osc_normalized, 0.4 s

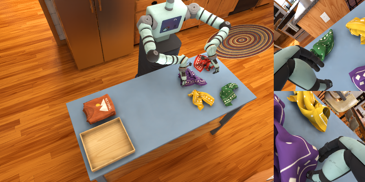R 494 -63 860, 0 0 -100, 94 -35 0, 30, tips 13 18 105, 17 61 105, 4 61 105. L 555 157 972, 0 -1 -100, -94 -34 0, 30, tips 13 -18 105, 18 -60 105, 3 -60 105. Base. Camera 1168 -851 2098, -50 26 -82, 43 90 3

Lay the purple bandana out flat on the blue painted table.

[0.002, 0.027, 0.029, 0.007, 0.013, 0.000, 0.25, 0.000, 0.000, 0.000, 0.000, 0.000, 0.000, 0.000, 0.000, 0.000, 0.000, 0.000, 0.000, 0.000, 0.000, 0.000, 0.27, 0.000, 0.000, 0.000, 0.000, 0.000, 0.000, 0.000, 0.000, 0.000, 0.000, 0.000, 0.000]
